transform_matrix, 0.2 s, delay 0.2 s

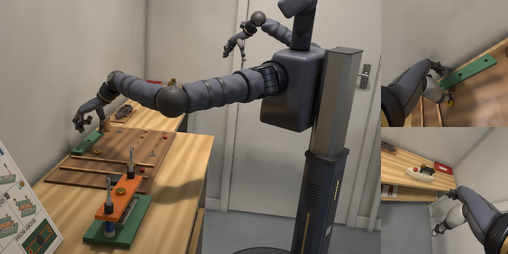R 539 -324 279, 0 0 -100, 100 1 0, 96, tips 15 -12 123, 21 106 124, 4 106 125, -13 107 122, -28 104 102. L 578 527 88, 0 0 -100, -83 -55 0, 56, tips 15 -11 124, 24 -82 126, 7 -82 126, -10 -40 66, -21 -39 59. Base. Camera -587 1397 621, 59 -74 -33, -77 -64 6
right matrix: -0.008 1.000 -0.001 0.539 1.000 0.008 0.000 -0.324 0.000 -0.001 -1.000 0.279; gripper: 0.096; thumb: 0.015 -0.012 0.123; index: 0.021 0.106 0.124; middle: 0.004 0.106 0.125; ring: -0.013 0.107 0.122; little: -0.028 0.104 0.102
left matrix: 0.553 -0.833 -0.001 0.578 -0.833 -0.553 0.005 0.527 -0.004 -0.002 -1.000 0.088; gripper: 0.056; thumb: 0.015 -0.011 0.124; index: 0.024 -0.082 0.126; middle: 0.007 -0.082 0.126; ring: -0.010 -0.040 0.066; little: -0.021 -0.039 0.059
base: 0.000 0.000 0.000

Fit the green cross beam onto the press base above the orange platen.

right matrix: -0.008 1.000 -0.001 0.539 1.000 0.008 0.001 -0.324 0.001 -0.001 -1.000 0.279
left matrix: 0.515 -0.857 0.004 0.613 -0.857 -0.515 0.002 0.507 0.000 -0.004 -1.000 0.055
